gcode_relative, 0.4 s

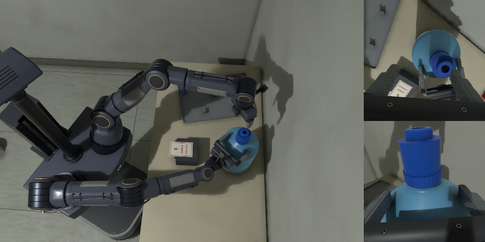R 601 401 235, 27 94 -20, 96 -28 0, 110. L 572 457 385, 7 7 -99, 84 -54 2, 86. Base. Camera 666 -158 1565, -23 36 -90, 86 51 -2

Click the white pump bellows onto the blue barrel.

T2 G91 G1 X-54.5 Y51.3 Z-43.4 A5.8 B-4.7 C-5.1 S86.3
